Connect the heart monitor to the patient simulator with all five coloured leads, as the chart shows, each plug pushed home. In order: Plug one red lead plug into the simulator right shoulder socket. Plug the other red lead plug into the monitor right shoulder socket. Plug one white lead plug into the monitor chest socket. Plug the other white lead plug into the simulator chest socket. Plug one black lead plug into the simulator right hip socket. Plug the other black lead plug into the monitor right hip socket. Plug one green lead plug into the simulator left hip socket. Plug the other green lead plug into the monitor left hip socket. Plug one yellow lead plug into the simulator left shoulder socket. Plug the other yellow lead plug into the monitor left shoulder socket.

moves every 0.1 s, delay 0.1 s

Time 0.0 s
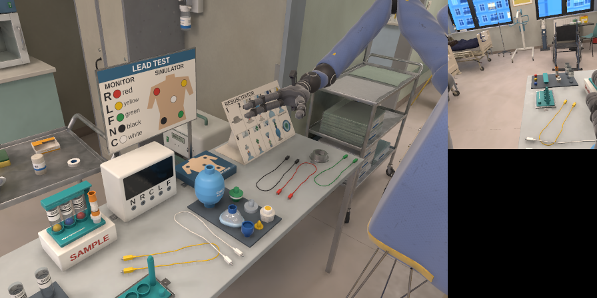C530 R538608505442509419422521559152t500408677i515590678m485590678e663536622

R500499498
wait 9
B499502500
B497509500
B495518500
B493527500
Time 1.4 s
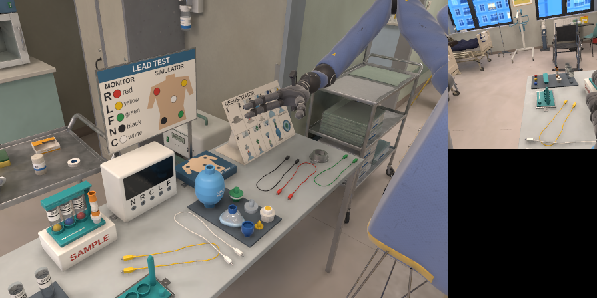C530 R538608503442508419422521559152t500408677i515590678m485590678e661536618

B490535500
B488543500
B486550500
B484555499
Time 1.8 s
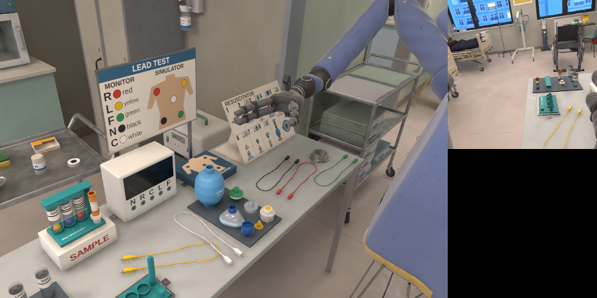C530 R530608490442509419422521559152t500408677i515590678m485590678e654536607

B483560499
B482564500
B481566500
B481567500
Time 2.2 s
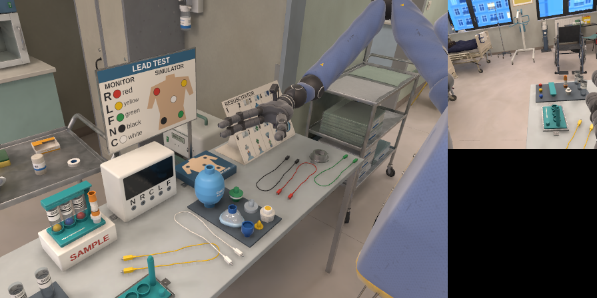C530 R517608468442509419422521559152t500408677i515590678m485590678e642536584

B481567500
B481566500
B482563500
B483559500
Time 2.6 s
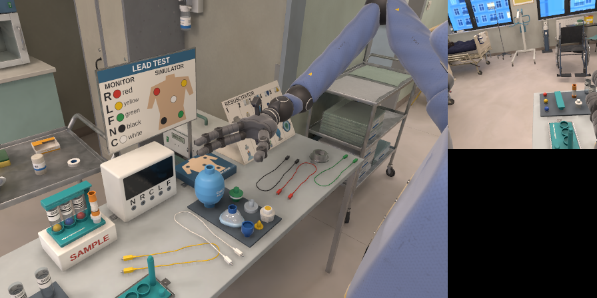C530 R502608442441509419422521559152t500408677i515590678m485590678e627536559

B485554500
B487547500
B488540500
B490532500
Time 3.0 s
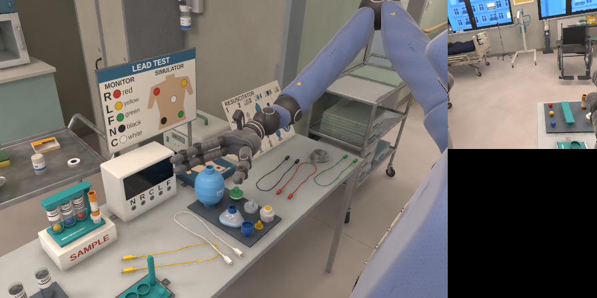C530 R490608420441509419422521559152t500408677i515590678m485590678e616536538

B493523500
B496514500
hold
hold
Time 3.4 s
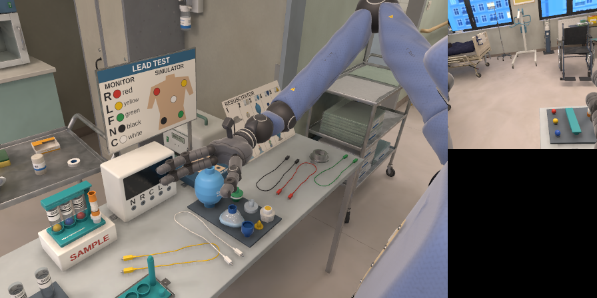C530 R485608411441509419422521559152t500408677i515590678m485590678e610536528

hold
hold
hold
hold
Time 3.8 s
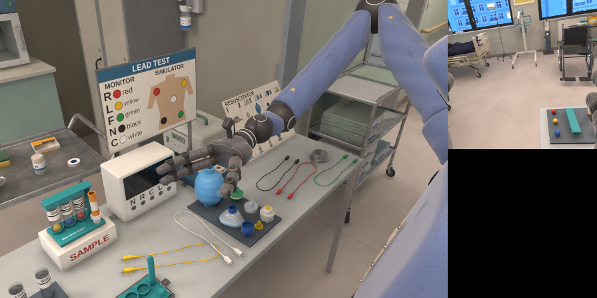C530 R485608411442509419422521559152t500408677i515590678m485590678e610536527

hold
hold
hold
R500496498e501499501
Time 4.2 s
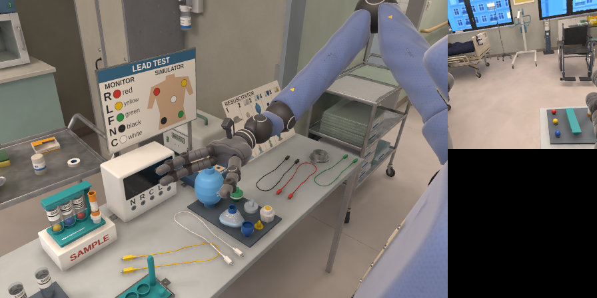C530 R485608411441509419422521559152t500408677i515590678m485590678e610536528

R500490497e501493501
R500484498e501487502
R500480498e501483502
R500476498e503480501
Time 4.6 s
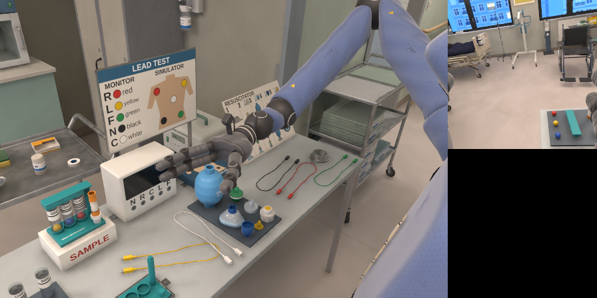C530 R485605411442509419422521559152t500408677i515590678m485590678e610532528

R500474498e505480501
R500476499e504481502
R500477498e502481502
R500478498e501481502
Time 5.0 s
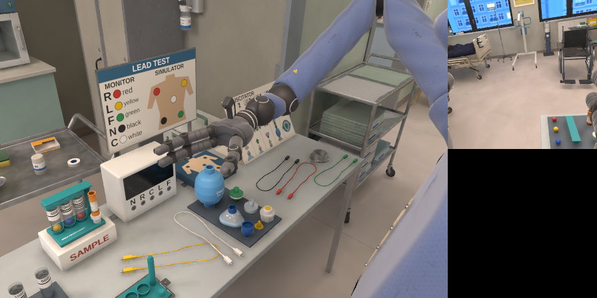C530 R485594411441509419422521559152t500408677i515590678m485590678e611523527

R500478498e501481502
R500476498e502480501
R500478498e502481501
R500481498e501483502
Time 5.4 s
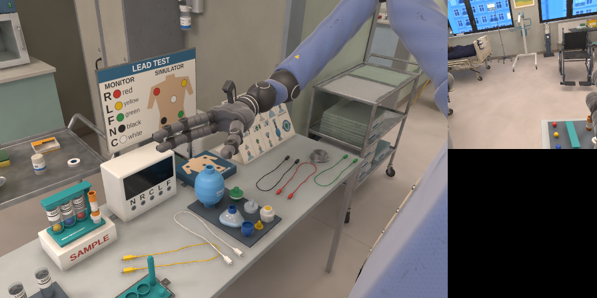C530 R485585411441509419422521559152t500408677i515590678m485590678e611513527

R500480498e501483502
R500479498e502482502
R500478498e502482502
R500478498e502482502
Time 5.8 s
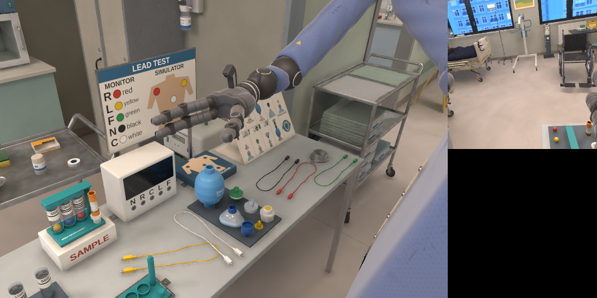C530 R485576411441509419422521559152t500408677i515590678m485590678e611504527

R500479498e501482502
R500478498e501481502
R500479498e501481502
R500483498e499484502
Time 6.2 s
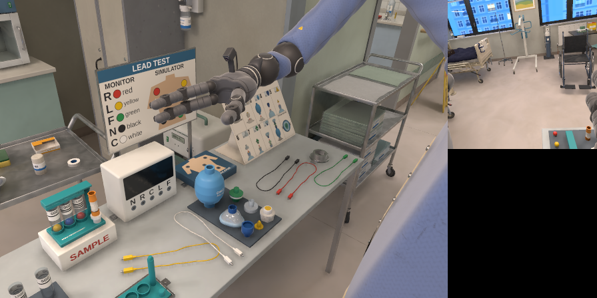C530 R485567411441509419422521559152t500408677i515590678m485590678e610495527

R500489498e499490503
hold
hold
hold
